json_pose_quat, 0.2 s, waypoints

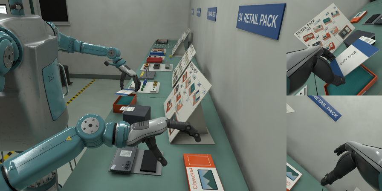R 504 -354 206, 71 -10 -69, 69 -10 72, 96, tips 15 -9 124, 21 102 125, 4 103 125. L 425 363 119, -5 -14 -99, -90 44 -2, 69, tips 15 -4 125, 21 -88 125, 4 -89 125. Base. Camera 355 -806 537, 12 92 -37, 99 -13 -1
{"right": {"position": [0.504, -0.354, 0.206], "rotation": [0.295, 0.696, 0.602, 0.257], "gripper": 0.096, "thumb": [0.015, -0.009, 0.124], "index": [0.021, 0.102, 0.125], "middle": [0.004, 0.103, 0.125]}, "left": {"position": [0.425, 0.363, 0.119], "rotation": [0.058, 0.527, -0.847, 0.048], "gripper": 0.069, "thumb": [0.015, -0.004, 0.125], "index": [0.021, -0.088, 0.125], "middle": [0.004, -0.089, 0.125]}, "base": [0.000, 0.000, 0.000]}

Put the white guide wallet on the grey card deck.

{"right": {"index": [0.021, 0.102, 0.126]}, "left": {"position": [0.420, 0.401, 0.113], "rotation": [-0.019, 0.563, -0.826, -0.014], "gripper": 0.054, "thumb": [0.015, -0.018, 0.125], "index": [0.021, -0.080, 0.125], "middle": [0.004, -0.083, 0.125]}}
